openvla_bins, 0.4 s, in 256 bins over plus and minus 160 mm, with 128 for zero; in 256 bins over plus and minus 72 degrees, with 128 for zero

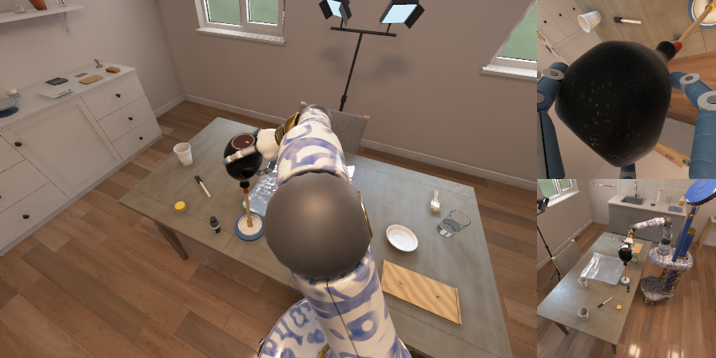R -63 -68 653, -66 23 71, -8 92 -38, 128, tips 0 -78 147, 51 32 148, -67 42 147. Base. Head 17 47. Camera 844, 0 -68 -73

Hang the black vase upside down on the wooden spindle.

129 135 127 128 128 128 203 128 128 128 128 128 128 128 128 128 128 128 128 128 128
